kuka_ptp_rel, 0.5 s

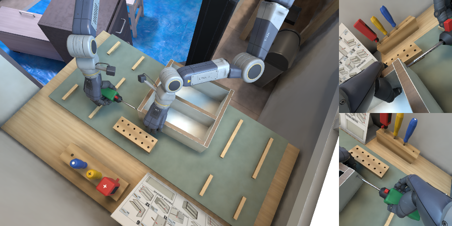R joints 33 77 -98 59 87 -59 30, 592 -161 118, -39 20 -90, 92 4 -38, 36, tips 15 19 125, 21 70 125, 3 70 125, -13 69 122, -27 66 109. L joints 6 43 -55 65 9 -68 46, 593 36 64, -4 2 -100, -100 0 4, 10, tips 15 -30 124, 25 -55 125, 4 -55 125, -13 -55 121, -28 -54 110. Torso joints 682. Base. Camera 798 170 840, -34 -12 -93, -49 87 7

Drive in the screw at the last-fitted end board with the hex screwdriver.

R: PTP_REL {A1 -0.08, A2 -0.03, A3 0.00, A4 -0.04, A5 -0.03, A6 0.02, A7 0.04}
R: GRIP(20.9)
L: GRIP(0.0)
L: SET_thumb({thumb_x 1.1, thumb_y -0.8, thumb_z 0.1})
L: SET_index({index_x -0.2, index_y 1.3, index_z -0.1})
L: SET_little({little_x 1.3, little_y 1.1, little_z -0.2})
